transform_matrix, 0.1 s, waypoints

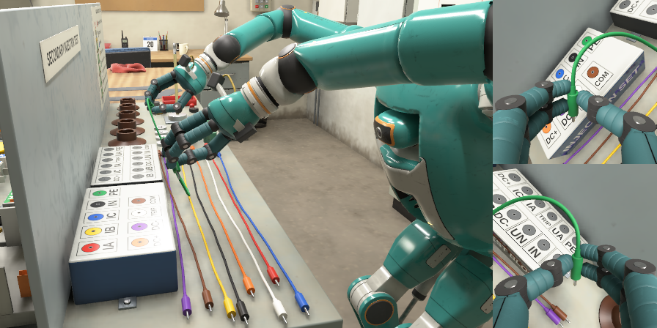R 637 -274 948, 81 23 -54, 54 -66 53, 4, tips 0 -9 144, 12 12 145, -12 12 146. L 619 140 957, 77 -21 -60, -59 -60 -54, 4, tips 0 9 144, 12 -11 146, -12 -12 146. Base. Camera 667 805 1189, -22 -91 -34, -97 23 1
right matrix: 0.233 0.541 0.808 0.637 0.719 -0.656 0.232 -0.274 0.655 0.526 -0.542 0.948; gripper: 0.004; thumb: 0.000 -0.009 0.144; index: 0.012 0.012 0.145; middle: -0.012 0.012 0.146
left matrix: 0.253 -0.587 0.769 0.619 -0.771 -0.603 -0.206 0.140 0.584 -0.541 -0.605 0.957; gripper: 0.004; thumb: 0.000 0.009 0.144; index: 0.012 -0.011 0.146; middle: -0.012 -0.012 0.146
base: 0.000 0.000 0.000

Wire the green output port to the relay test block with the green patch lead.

right matrix: 0.203 0.343 0.917 0.668 0.445 -0.866 0.226 -0.270 0.872 0.362 -0.328 0.949; gripper: 0.000; thumb: 0.000 0.020 0.126; index: 0.012 -0.014 0.133; middle: -0.012 -0.014 0.133
left matrix: 0.251 -0.425 0.870 0.621 -0.562 -0.795 -0.226 0.092 0.788 -0.432 -0.438 0.967; gripper: 0.000; thumb: 0.000 -0.019 0.125; index: 0.012 0.015 0.133; middle: -0.012 0.014 0.132
